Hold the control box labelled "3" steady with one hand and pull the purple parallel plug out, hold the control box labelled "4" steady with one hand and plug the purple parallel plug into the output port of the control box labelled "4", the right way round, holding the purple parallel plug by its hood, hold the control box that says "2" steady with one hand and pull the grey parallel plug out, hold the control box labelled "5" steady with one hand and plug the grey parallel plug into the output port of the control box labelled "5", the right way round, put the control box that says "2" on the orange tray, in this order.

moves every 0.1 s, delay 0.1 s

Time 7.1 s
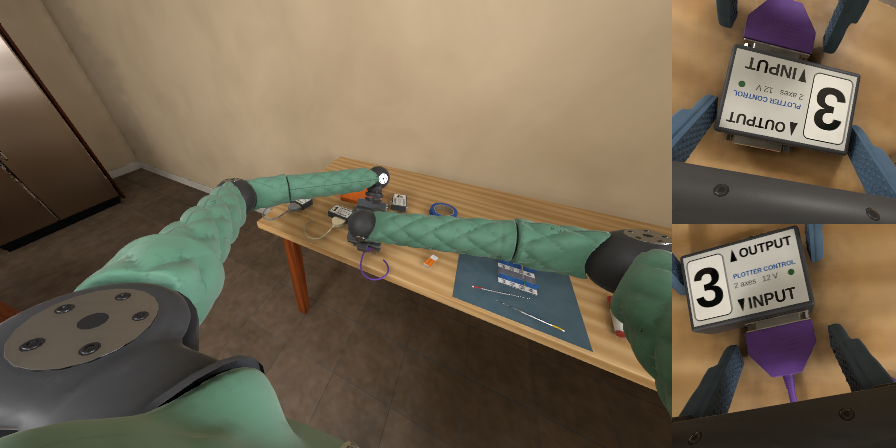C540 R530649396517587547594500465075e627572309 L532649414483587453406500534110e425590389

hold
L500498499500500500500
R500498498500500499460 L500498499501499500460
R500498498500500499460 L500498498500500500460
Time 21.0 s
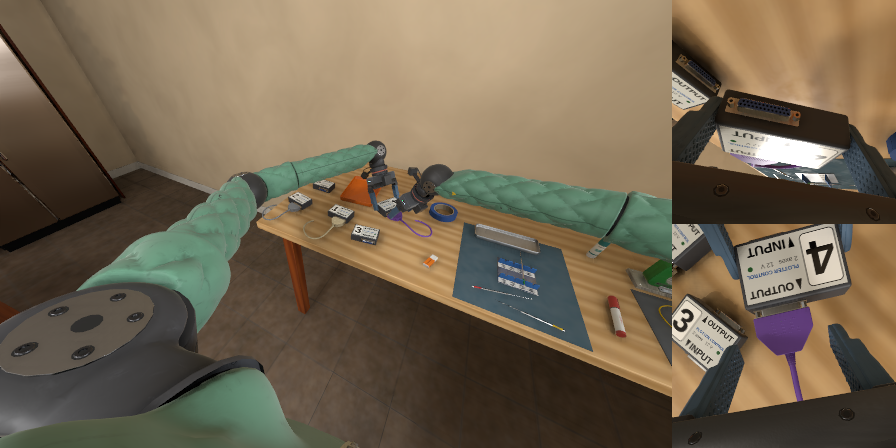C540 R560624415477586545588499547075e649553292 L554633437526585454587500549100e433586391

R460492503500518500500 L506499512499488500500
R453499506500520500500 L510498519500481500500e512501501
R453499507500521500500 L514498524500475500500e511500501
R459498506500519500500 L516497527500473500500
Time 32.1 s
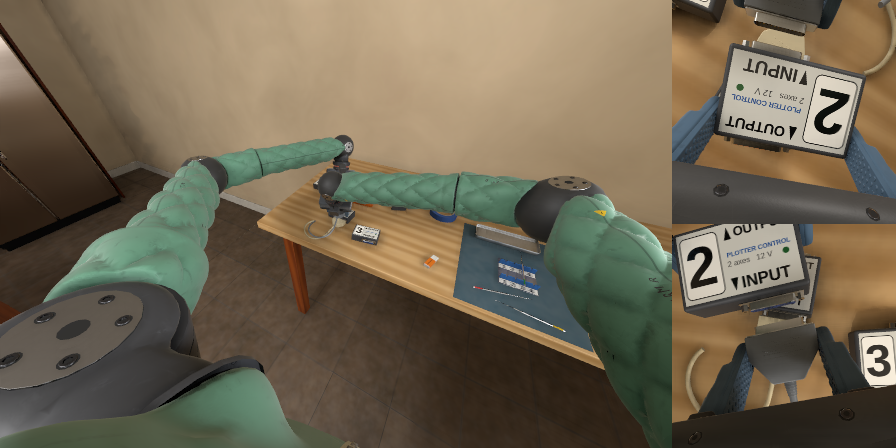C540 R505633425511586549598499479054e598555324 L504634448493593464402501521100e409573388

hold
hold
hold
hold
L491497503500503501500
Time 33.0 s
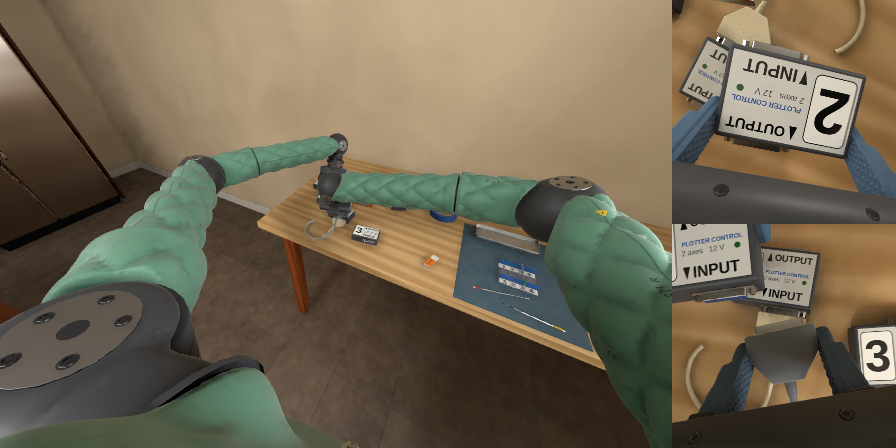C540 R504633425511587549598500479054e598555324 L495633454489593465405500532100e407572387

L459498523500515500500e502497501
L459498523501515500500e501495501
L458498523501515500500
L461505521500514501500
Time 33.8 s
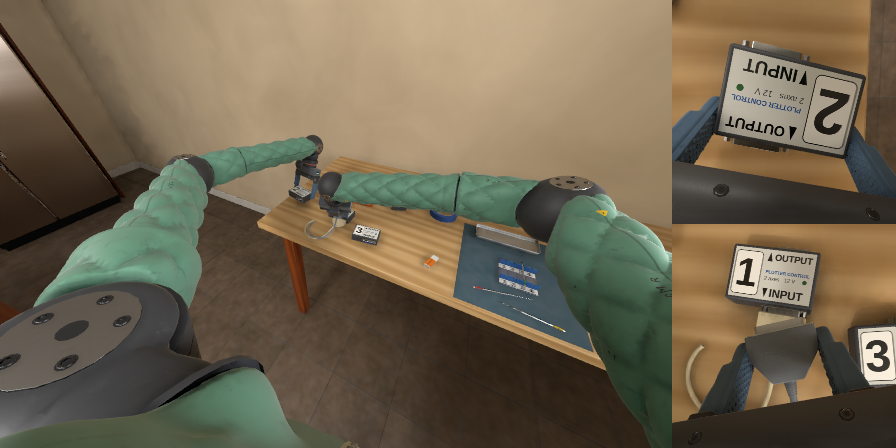C540 R504633424511587549598499479054e598555324 L464642472476593472424500565100e402570385

L500516499
L501509498e515507505
L501504498e515503506
L501500498500500500500e514505505
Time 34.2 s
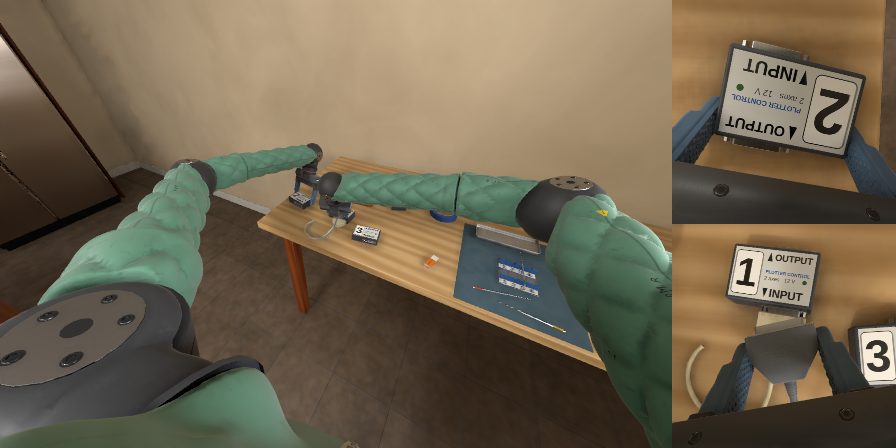C540 R504634424511587549598500479054e598555324 L463649472476593473425500566100e402574385

Le514507505
L500498499
hold
L500498498500500500510
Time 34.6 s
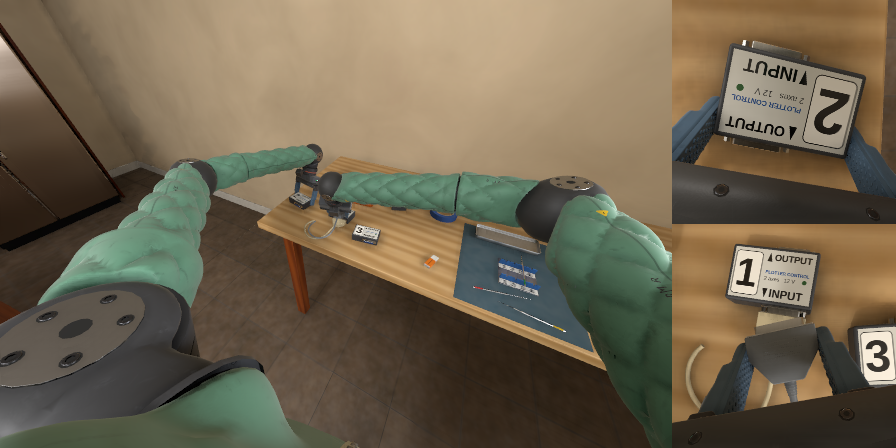C540 R505633424511587549598500479054e598555324 L463650472476593473425500566100e403573385

hold
hold
L501497499
R501498498500501500500 L501495500
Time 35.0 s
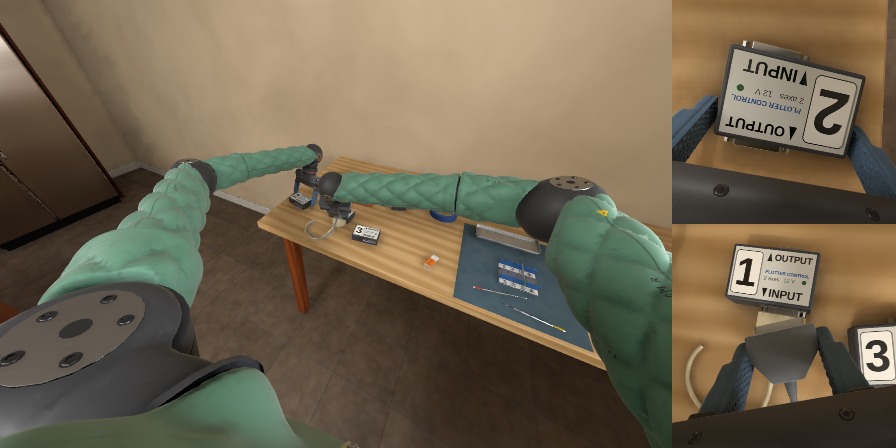C540 R505633424511587549598500479054e598555324 L463650472476593473425500566110e402573385

R503498498500506500500 L504483503
R506498498500512500500 L508469507500501500500
R509498498500520500500 L510464509500504500500
R511498497500525500500 L508469508500508501500
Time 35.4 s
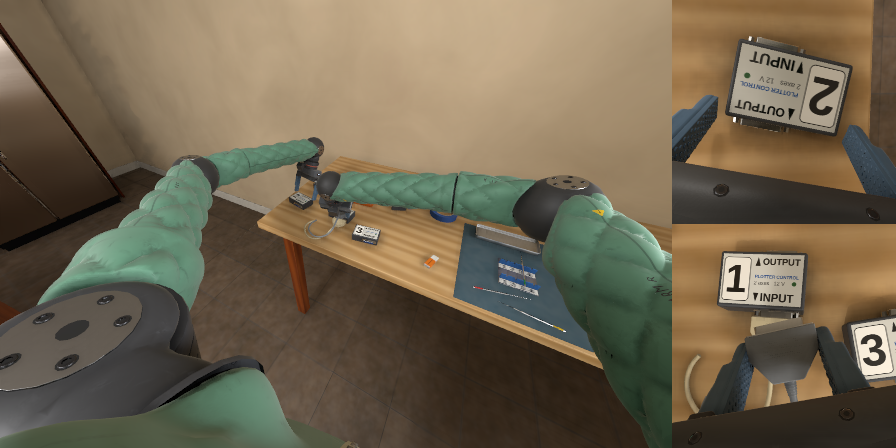C540 R507633424517587547594500467054e597555324 L466641475476593473426500567110e404571386

R512498497500527499500 L506480507500516501500
R513498497500528499500 L504489507499524501500e521495508
R512498496500528500500 L503495506499527501500
R512498496501528500500 L503497505500527502500
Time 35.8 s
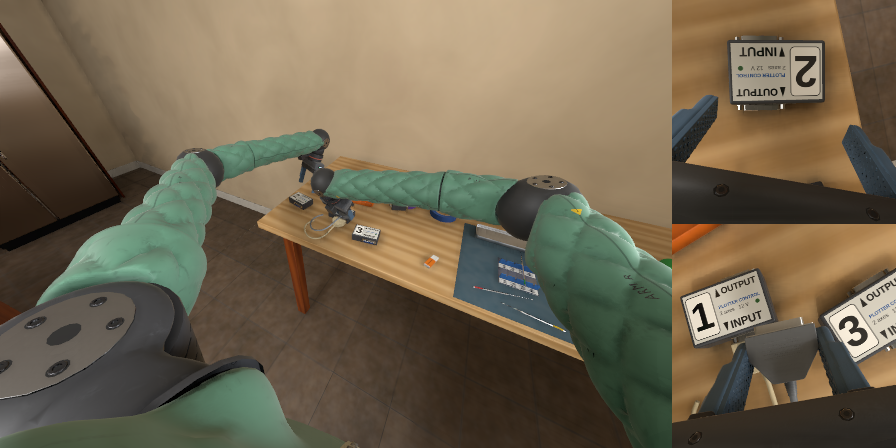C540 R511633424535587536573499432054e591556326 L468634479468593480447500585110e408567388

R512498495501527499500 L503499505500527502500
R511497495500528499500 L503498506500528501500
R511497496500528500500 L503498505500527501500
R510498495500527500500 L504499505500527502500e508498503
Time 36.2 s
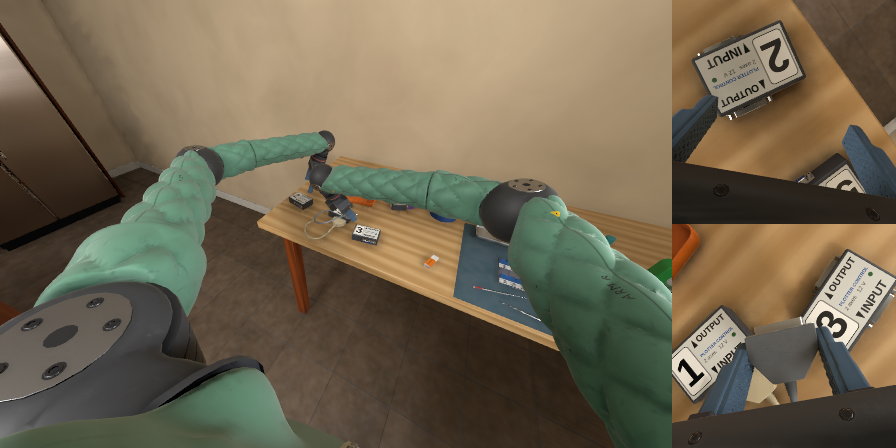C540 R517633422547586519539499408054e584558328 L469635482461592494485500599110e408566388

R511499495500527500500 L504500505500527502500
R511498495501527500500 L504498506501526501500
R510498495501527500500 L505499506501527501500
R509498495500528500500 L505499506501528501500
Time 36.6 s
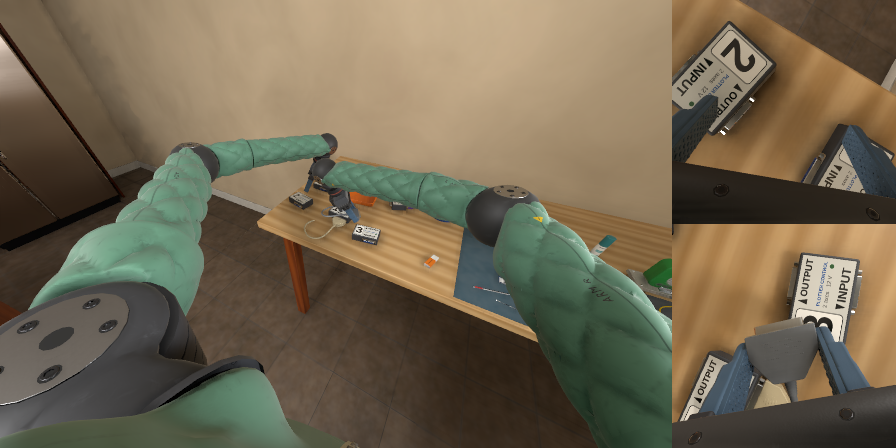C540 R521633421550586499498500400054e579562329 L471635485460591511526500597110e406563388

R509499495500528500500 L504499505501527501500
R508498495500527500500 L505499505501526501500
R508498495500527500500e476508502 L506499505501526501500e498500500
R509499495500528500500e476506503 L506499506501527501500
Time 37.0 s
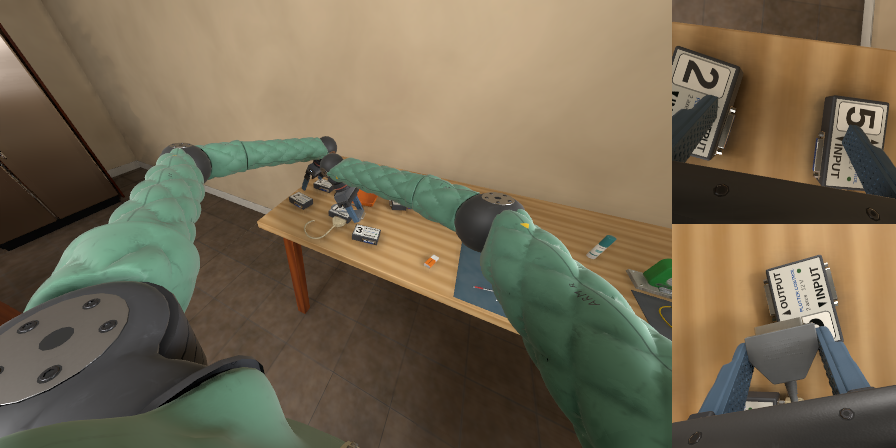C540 R525633420545587479458500409054e575566329 L473636488466590527562500579110e402563386

R508498495500527500500e478506502 L506498505501527501500
R508499495500528500500e479502502 L507498505501528501500
R507498496500528500500 L507498505502528500500
R507497497501527500500 L507498505502527500500
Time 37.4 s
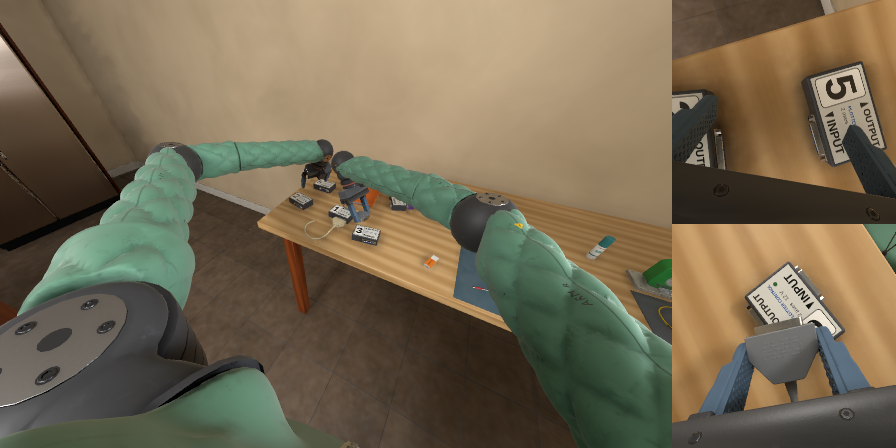C540 R528634418533586462424500435054e573567329 L476637491478589540588501547110e397562384

R507499496501527500500 L507499504501527500500
R508499496500528500500 L507499504501527500500
R507499496500528500500 L507499504502527500500
R505499496500528500500e493503501 L508499503502527499500
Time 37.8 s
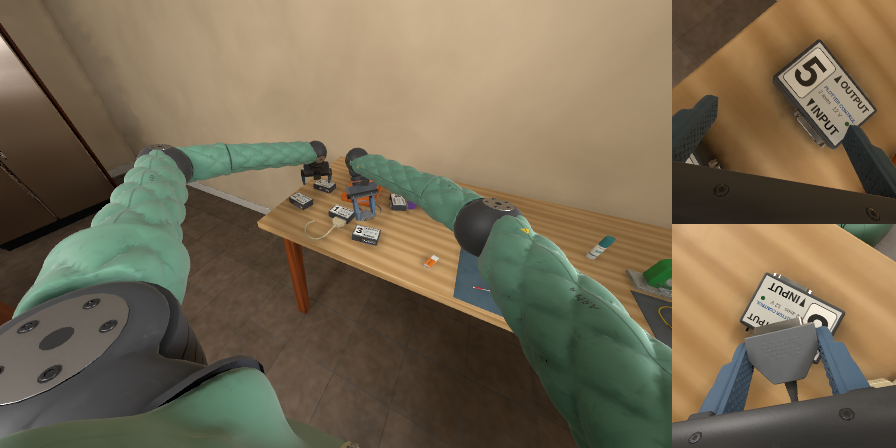C540 R531633418515586452404500471054e576569329 L479637493496588547600501508110e391562381

R506498497500528500500e496502501 L507499503502527499500
R507497499500527500500e498506499 L507498502502527499500
R506499498500527500500 L507498501501524500500
R506499499500527500500 L506498501501521500500
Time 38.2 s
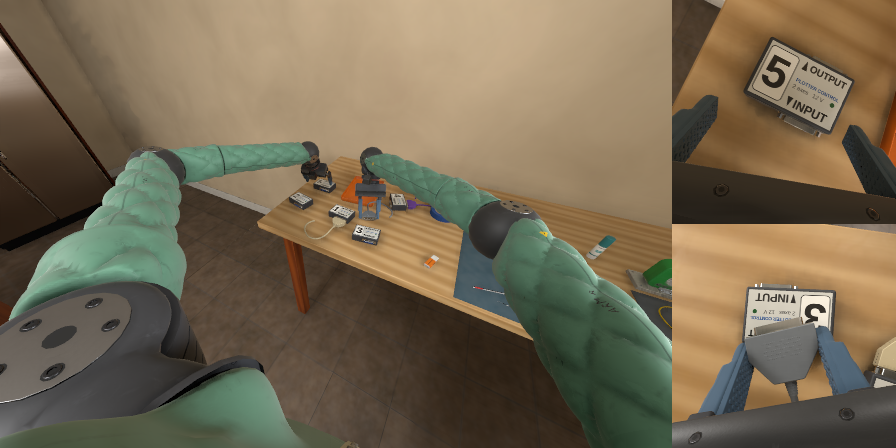C540 R533633418495586450401500512054e583570327 L482637495515587547595500468110e387563379

R506498500500525501500 L505498501501516499500e508503504
R505498499500521501500 L502499500501511499500
R504498498500516500500 L501498499500506500500
R502498499501511500500 L500498498500502500500
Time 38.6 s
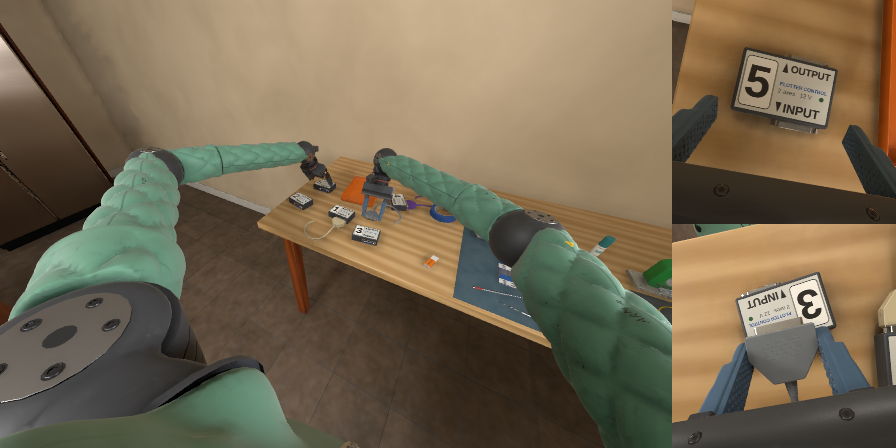C540 R535634418477586455411500545054e593573324 L483638496526587543586500449110e386563378

R501498499501506500500
R500498498500502500500
hold
hold
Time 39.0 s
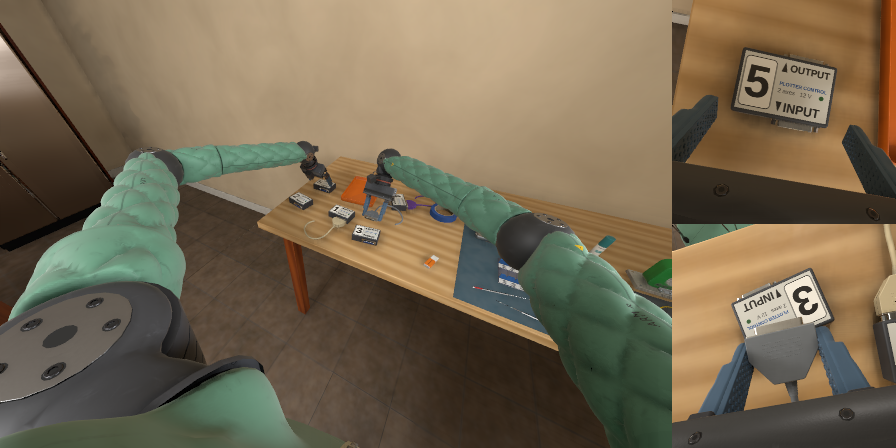C540 R536633419474586457415500552054e596574323 L483638496526587543585500448110e386563378

hold
L501505499500499500500
L501514501
L503521504
L505521508
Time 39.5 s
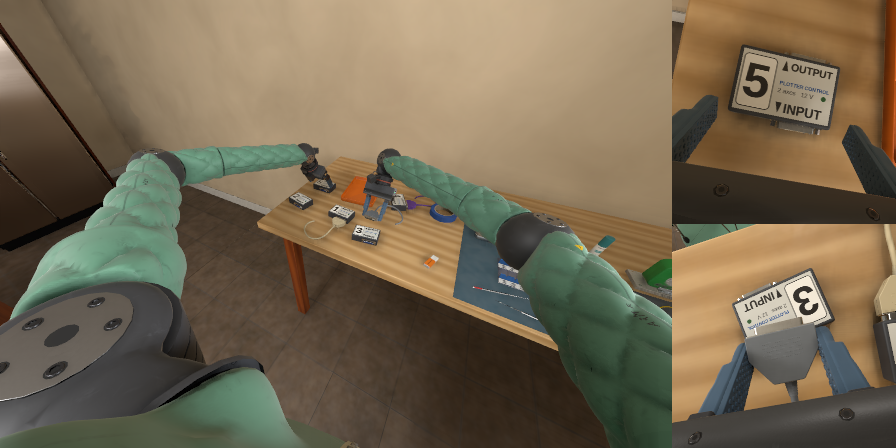C540 R536633419474586457414500552054e596574323 L483641497526587543586500449110e387564379

R501499498 L506517507
L504511504
L502503501
hold
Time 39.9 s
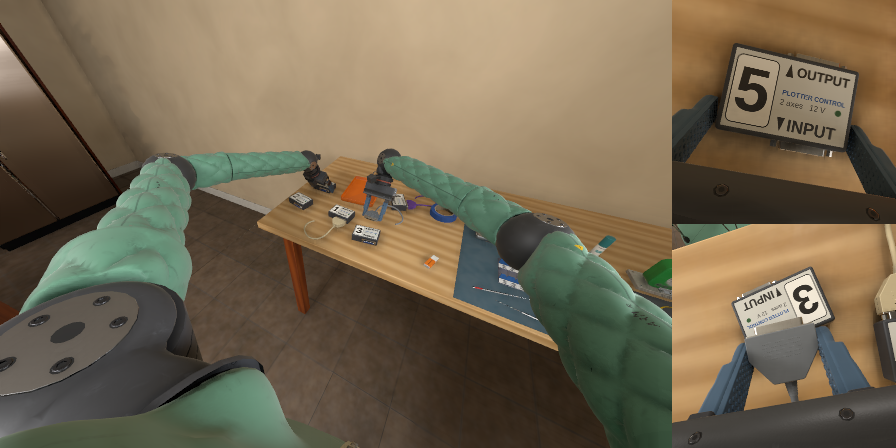C540 R536634418474586457414500552054e596574323 L485650500526587543586500449110e392568381

R499498498 L500497498500499500500
R499498498
hold
hold
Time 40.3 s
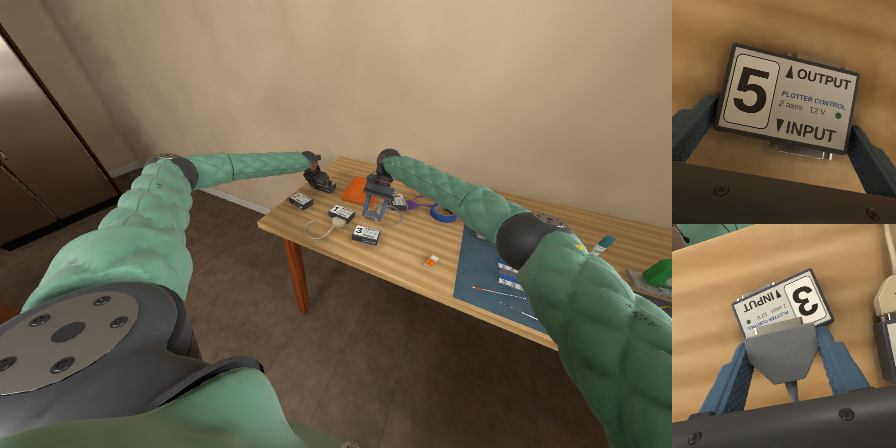C540 R536634419474586457414500552054e596574323 L485650500525587543586500450110e392568381

R501498498 L500498499500500500460
L500498499500500500460
L500498498500500500460
L500497498500500500460
L500497498501500500490
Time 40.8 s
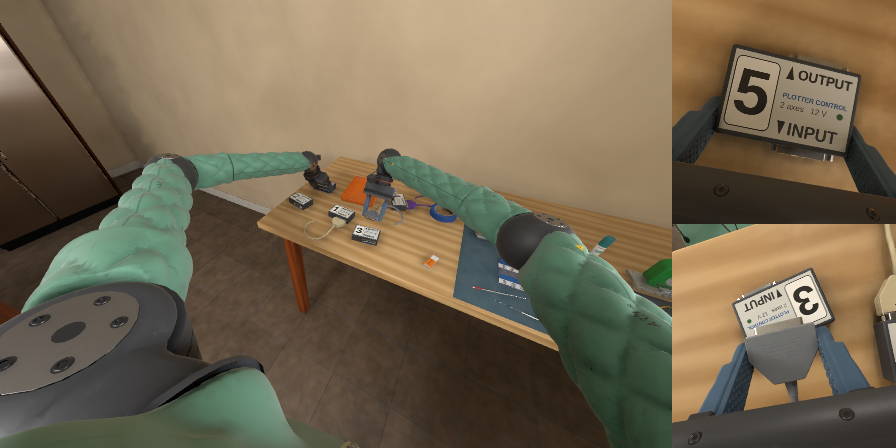C540 R536633418474586457414500552054e596574323 L485650500525587543586500450100e392568381

L501497498501500500490
R499498498 L501491498500500500490
R497498497 L500476498
R495499496 L500465496e504492503
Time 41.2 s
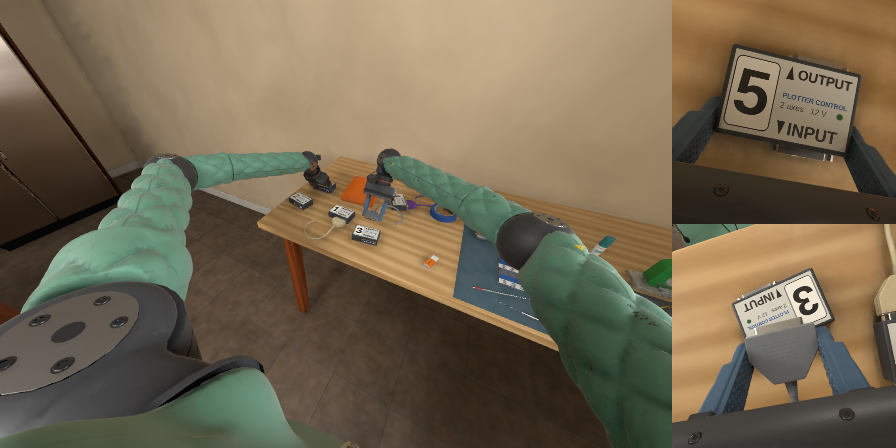C540 R536633418474586457414500552054e596574323 L485649500525587543586500449100e392568381

R492499495500501500500 L501464488e500491501
R490498495 L503472476e494492498
R490498496 L503483462
R490499496 L505491451
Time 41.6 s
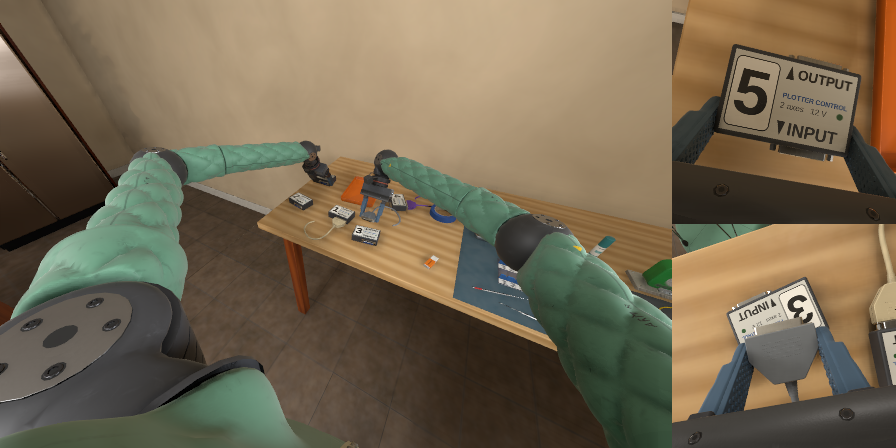C540 R532633417474586457415500553054e596574323 L486636495525587543586500450100e387562379

R490497496501501500500 L505494447
R490499495 L506497446
R492499496500501500500 L506498446499501500500
R493499496 L506499446
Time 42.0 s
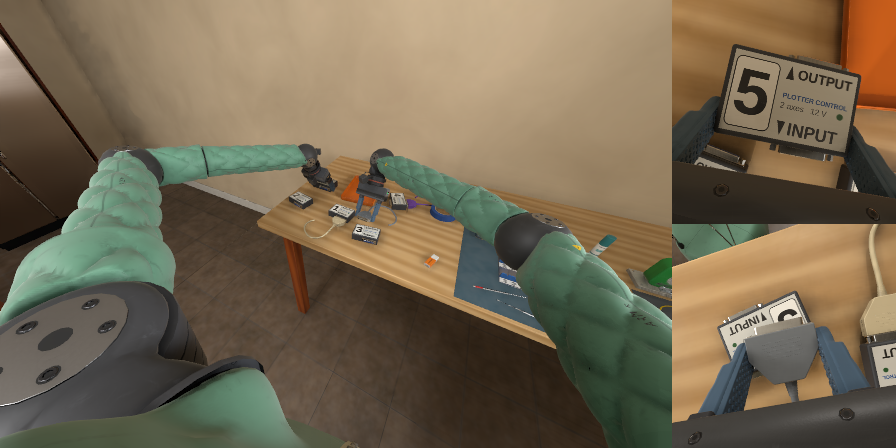C540 R528633416474587458415500553054e596574323 L488633474525586544586500450100e376560372

R495498497 L506499445
R497498497 L505498446e490497492
L506498446
L506498446
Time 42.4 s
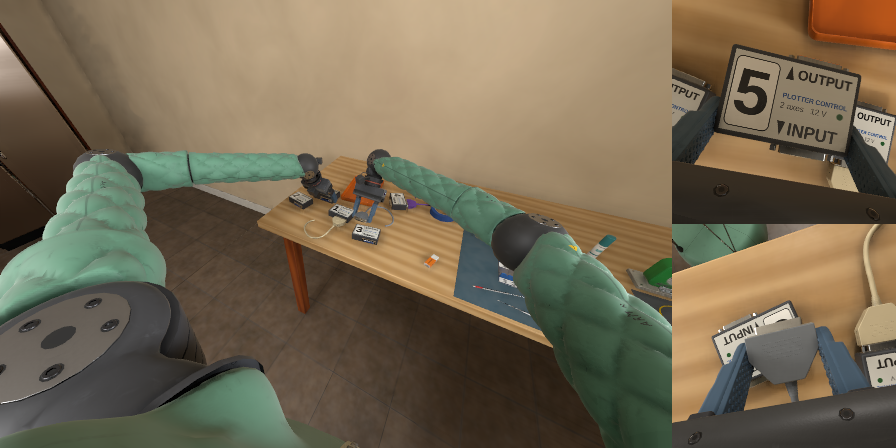C540 R526633416473586457416500554054e595575324 L490633451525587543586500449100e368560366

L506499446
R500498499 L506498446500501500500
L509498447
L513498447
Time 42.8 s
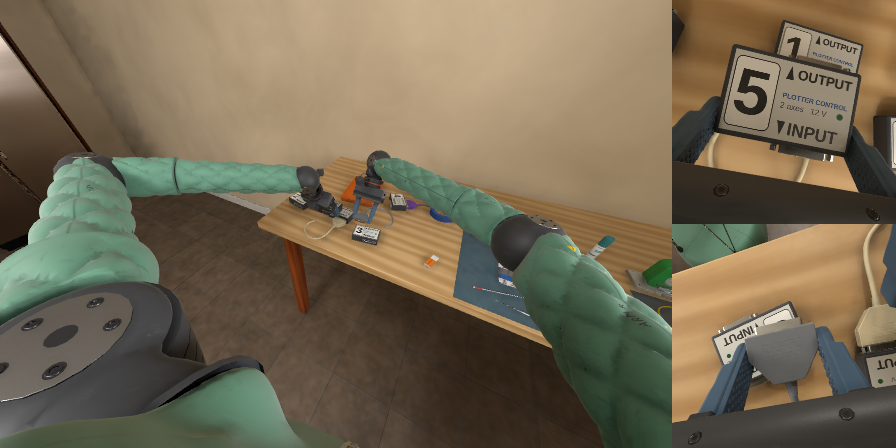C540 R526634416473586457416500554054e595575324 L492634429526587543586500449100e362560362

L519498449
L525498454
L529498463e523505519
L528498473
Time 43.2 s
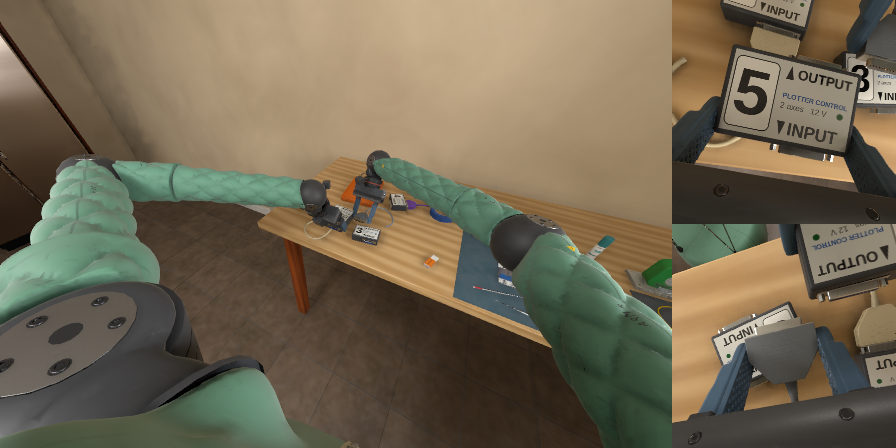C540 R526634416473586457416500554054e594575324 L500633407526587543586500448100e364561363

L522498480
L514498487
L506498493
L502498497
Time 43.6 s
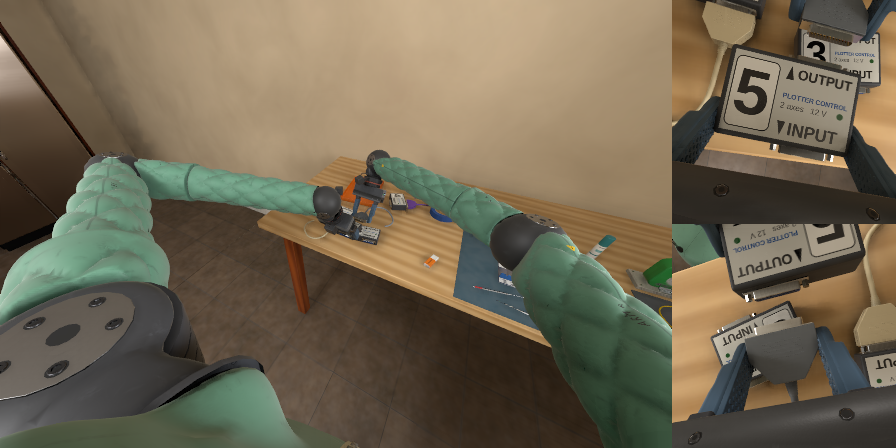C540 R525633416473586457416500554054e594575324 L509633399526587543586500448100e371562369

R500498498
hold
hold
R499498496
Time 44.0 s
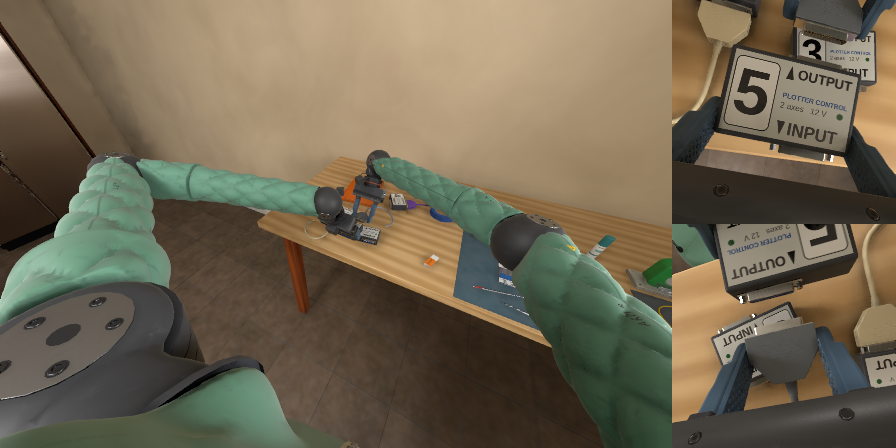C540 R525633416473586457416500554054e594575324 L509633399526587542586500448100e372562370

R498498494500499500500
R497498493 L500497498
R495497492500499501500
R496497493
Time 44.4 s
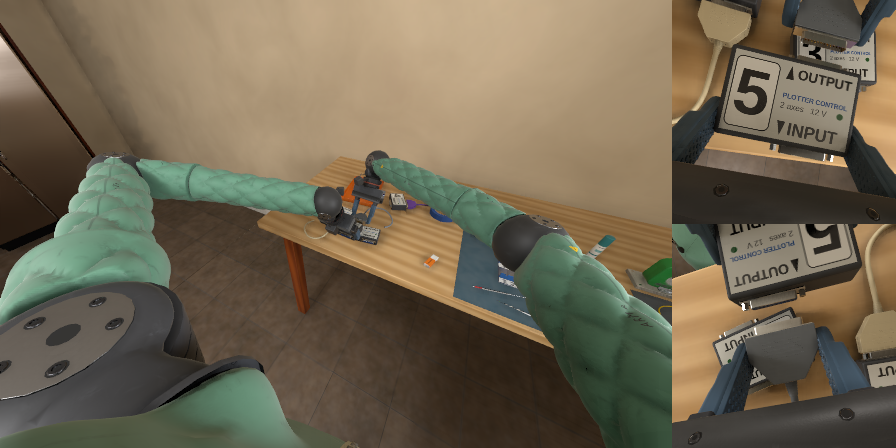C540 R524633414474586457415500553054e595575324 L509633399526587542586500448100e372562370

R497498495500499500500
R498498495
R497498494
R498498494 L501498499
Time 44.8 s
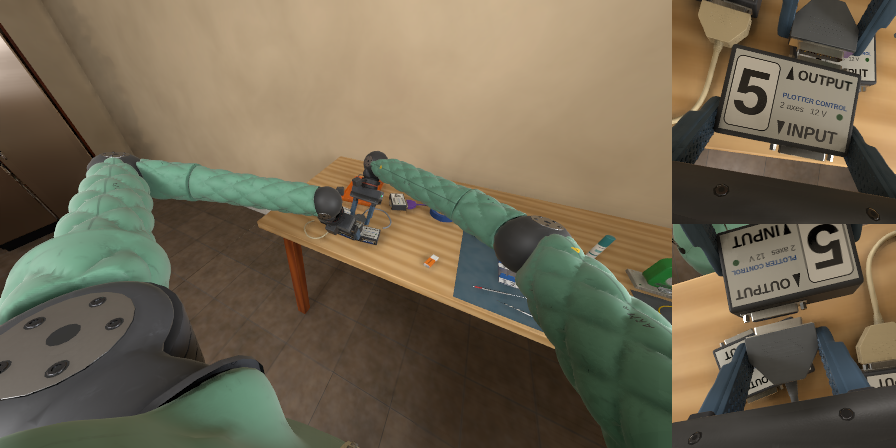C540 R523633413474586457415500552054e596576323 L509633399526587542586500448100e372562370

R498498494
R498498494499500501500 L502498500501500500500
R497498494 L502498502502499499500
R496499493 L503498503
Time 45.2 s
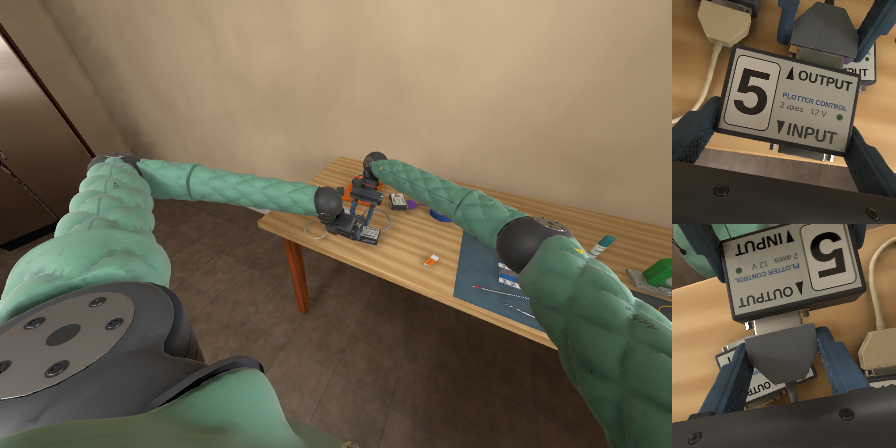C540 R522633411474586456414500552054e597576323 L509633398526587543586500448100e372562370

R495499492499500501500 L503498504
R495499491 L504498505
R494499491498500501500 L504498506502498499500
R493498490 L504498507
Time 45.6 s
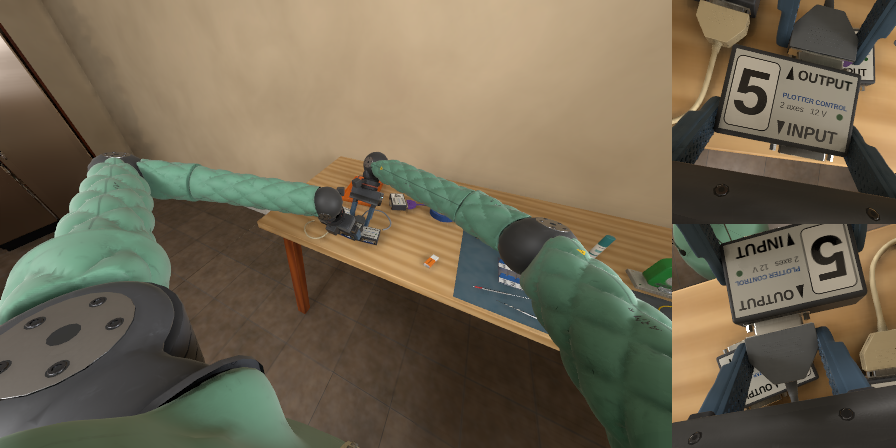C540 R522633411474586457415500552054e598576323 L510633398526587543585500448100e372562370

R492499490 L504498508
R493499491 L504498507502498499500
R493499491498499502500
hold
hold
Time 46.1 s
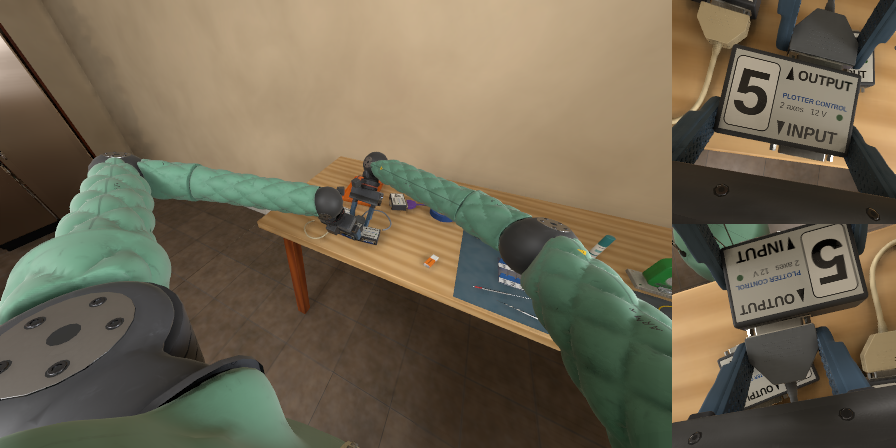C540 R522633410473586457415500553054e598576323 L510633399526586543586500449100e372562370

R494499493499499501500 L502499504
R496500495 L501499502501499499500
R497500497500499501500 L500499500500500500500
R499499499 L500498499
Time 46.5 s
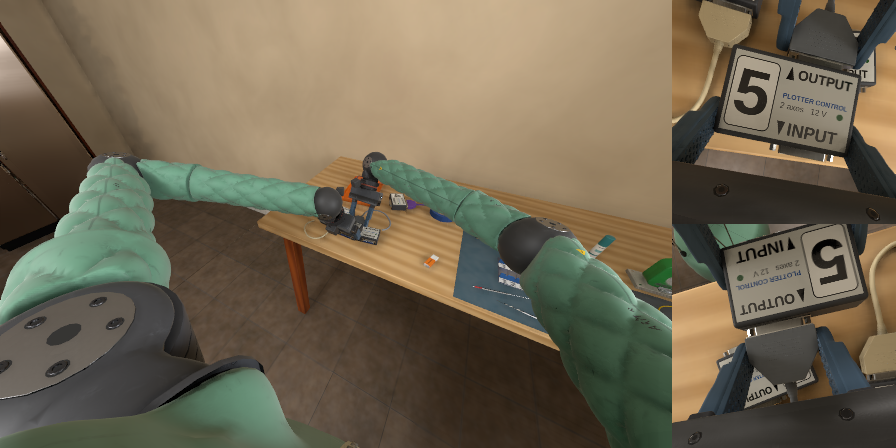C540 R522633410474586456415500552054e598576323 L509633399526587543586500449100e372563370

R500499499501500500500 L501498498500501500500
R501499500 L501498497
hold
hold
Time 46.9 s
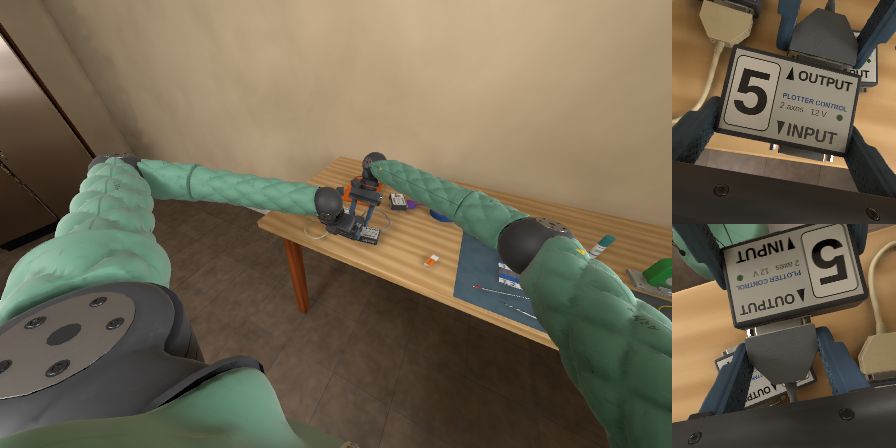C540 R521633410474586457415500552054e598576323 L509633399525587543586500449100e372563370

R501498499500500500521
R500498498 L501498498
hold
hold
hold
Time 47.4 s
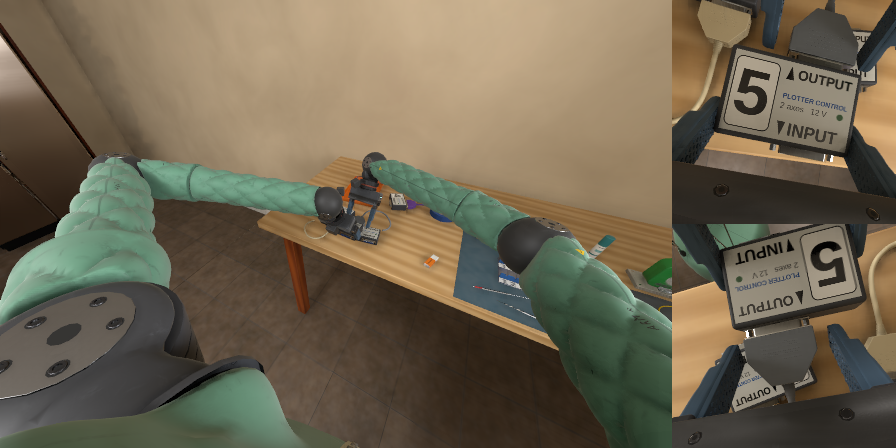C540 R521633410474586457415500552075e598576323 L509633399526587543586500448100e372563370

R505484505
R510471512
R514467511
R518472505 L500497500
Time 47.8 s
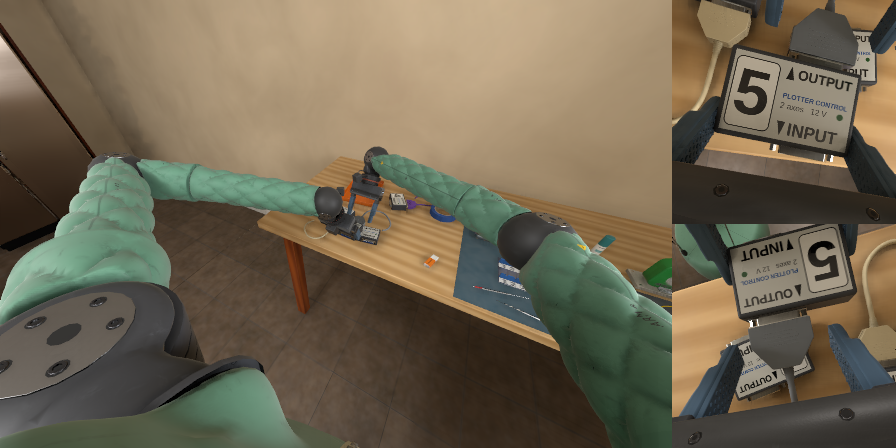C540 R523627413474586457415500552075e597572324 L509633399526587543586500448100e372563370

R525482493 L498497510
R530491484 L495498522500499500500
R527496484 L491498537500498499500
R518498488 L488497548501498499500
